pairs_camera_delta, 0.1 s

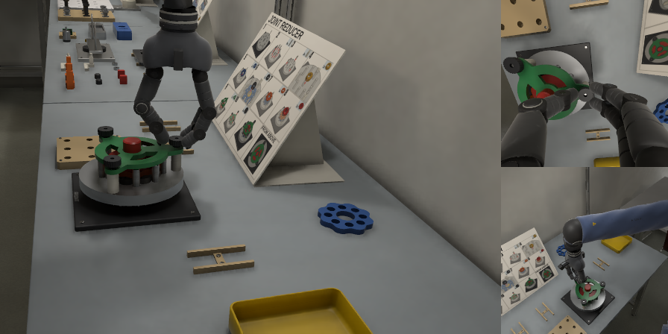R -128 -58 914, -8 91 41, 99 2 16, 19, tips 0 -22 177, 15 18 178, -15 20 178. Base. Camera 450, 8 -91 -41

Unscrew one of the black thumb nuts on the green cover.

position x=+0 y=+0 z=-1 rotation rx=+1.4 ry=-15.7 rz=-7.0 grip=-3 thumb thumb_x=+0 thumb_y=+4 thumb_z=-2 index index_x=+0 index_y=-2 index_z=+0 middle middle_x=+0 middle_y=-1 middle_z=+0 | base forward=+0 left=+0 turn_left=+0.0
